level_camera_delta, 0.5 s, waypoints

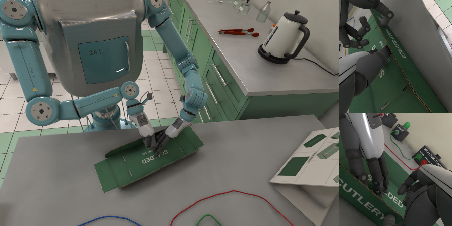R 2 663 422, 9 98 -16, 50 -18 -85, 27, tips 16 18 107, 16 76 107, 6 44 74. L 123 694 458, 23 97 -8, 78 -13 61, 30, tips 56 -104 75, 27 -143 97, 4 -154 102. Base. Camera 695, 10 74 67, 99 -14 0

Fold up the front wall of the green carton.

R479503490515498498522t493485518i499515518m500500501 L504512503512503490483t500500501i500503504m517529521 B500500500
